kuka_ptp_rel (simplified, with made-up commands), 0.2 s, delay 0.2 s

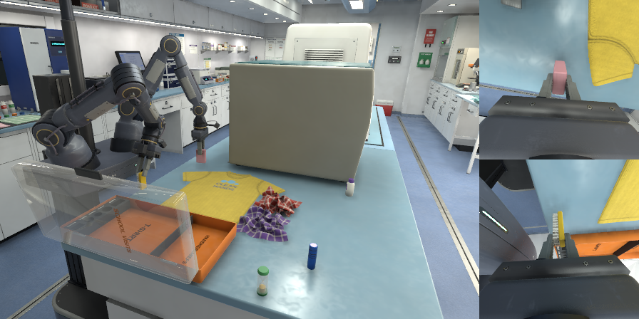R joints -25 67 38 113 -58 81 17, 252 -4 97, 0 -50 -87, 100 0 0, 21. L joints 12 24 -26 123 -15 24 -14, 313 385 80, 0 0 -100, 15 -99 0, 23. Torso joints 577. Base. Camera 1052 -907 579, -35 87 -34, 92 38 2

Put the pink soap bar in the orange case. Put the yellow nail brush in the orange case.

R: PTP_REL {A1 4.51, A2 -4.79, A3 1.63, A4 4.56, A5 0.10, A6 0.29, A7 -1.74}
R: GRIP(17.5)
L: PTP_REL {A1 -1.24, A2 -3.27, A3 1.22, A4 0.80, A5 -2.32, A6 2.99, A7 -3.89}
L: GRIP(19.9)
